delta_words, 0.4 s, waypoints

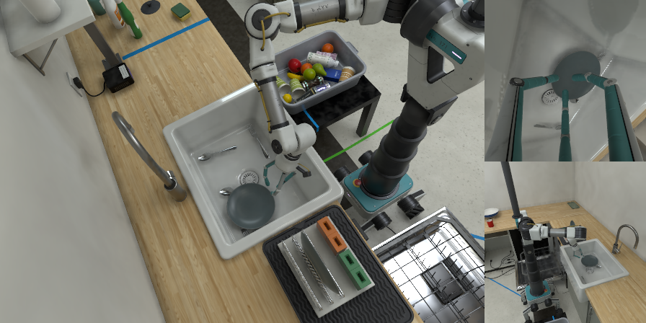R -50 1186 470, -36 91 -21, -85 -41 -33, 32, tips 0 -22 200, 20 11 200, -19 11 199. Base. Camera 1285, -13 89 44, 99 14 0

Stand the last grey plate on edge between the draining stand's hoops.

R left 5 down 30 away 19 tipaway 2 ccw 7 tipleft 4 close 1t500500500i500500499m500500500 B500500500
